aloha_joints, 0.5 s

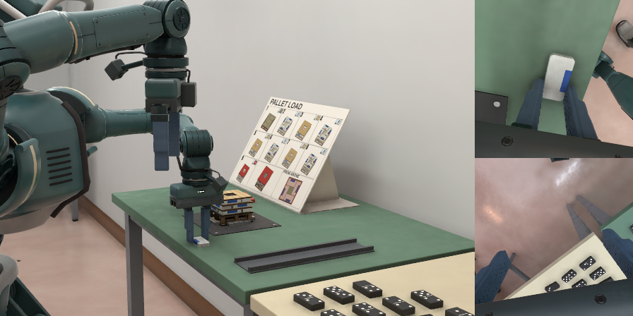R joints 147 50 -115 111 -51 98 -124, 353 -221 272, 0 0 -100, 0 100 0, 110. L joints 86 55 -93 127 -95 87 11, 353 194 15, 0 0 -100, -88 -48 0, 25. Torso joints 300. Base. Camera 508 -1239 456, -5 98 -18, 100 5 0
[1.507, 0.968, -1.617, 2.224, -1.662, 1.512, 0.194, 0.22, 2.561, 0.878, -2.007, 1.939, -0.888, 1.706, -2.171, 1.00, 0.300, 0.000, 0.000, 0.000]

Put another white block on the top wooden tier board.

[1.559, 0.994, -1.566, 2.218, -1.581, 1.568, 0.291, 0.14, 2.561, 0.878, -2.007, 1.940, -0.888, 1.706, -2.171, 1.00, 0.300, 0.000, 0.000, 0.000]
